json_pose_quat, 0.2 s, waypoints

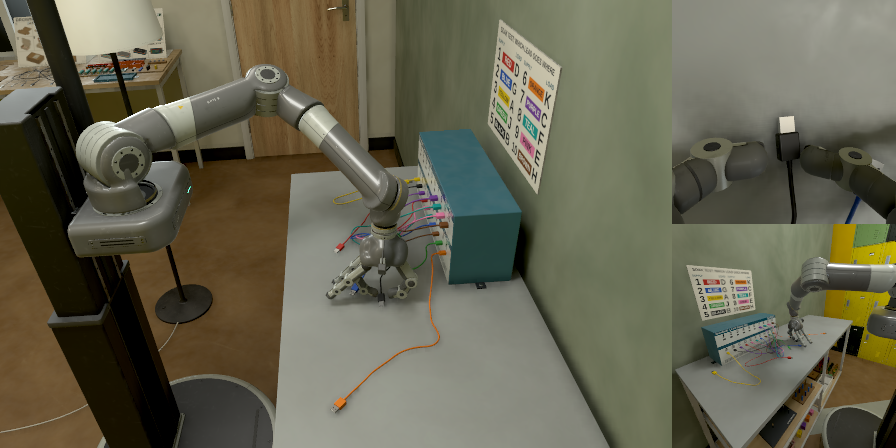R 615 -32 17, -3 -8 -100, -98 20 1, 22, tips 0 -24 158, 30 124 157, 0 22 160, -30 120 161. Base. Camera 510 -1015 893, 0 83 -55, 100 -4 -5
{"arm": {"position": [0.615, -0.032, 0.017], "rotation": [0.039, 0.631, -0.775, 0.022], "gripper": 0.022, "thumb": [0.000, -0.024, 0.158], "index": [0.030, 0.124, 0.157], "middle": [0.000, 0.022, 0.160], "ring": [-0.030, 0.120, 0.161]}, "base": [0.000, 0.000, 0.000]}

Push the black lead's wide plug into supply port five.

{"arm": {"position": [0.615, -0.031, 0.016], "rotation": [0.046, 0.640, -0.766, 0.034], "thumb": [0.000, -0.023, 0.158], "index": [0.030, 0.125, 0.157], "ring": [-0.030, 0.123, 0.158]}}
